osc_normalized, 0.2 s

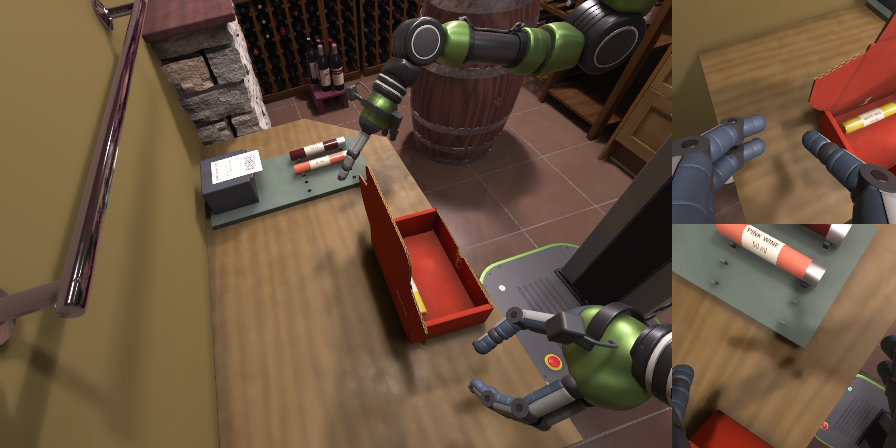R 581 -276 920, 21 -16 -97, -82 -57 -8, 126, tips 0 -87 138, 12 87 138, -12 87 139. L 601 201 991, 64 -30 -71, -48 -88 -6, 32, tips 0 25 146, 12 -24 147, -12 -24 146. Base. Camera 750 266 1410, -8 -61 -78, -95 28 -12

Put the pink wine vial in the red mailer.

[0.186, -0.215, -0.018, 0.083, 0.076, -0.338, -1.00, 0.000, 0.000, 0.000, 0.000, 0.000, 0.000, 0.000, 0.000, 0.000, 0.002, -0.001, -0.001, 0.000, 0.000, 0.000, 0.50, 0.000, 0.000, 0.000, 0.000, 0.000, 0.000, 0.000, 0.000, 0.000, 0.000, 0.000, 0.000]
